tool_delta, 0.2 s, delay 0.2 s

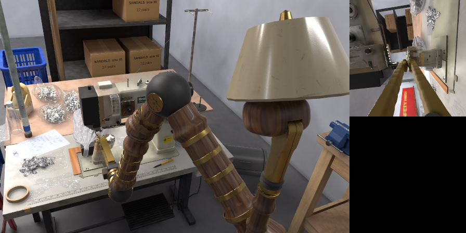R -281 906 1143, -40 0 92, 0 100 0, 2. Camera 1061, 4 53 84, 100 -7 0

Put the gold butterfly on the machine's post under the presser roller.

R499501505500500500515
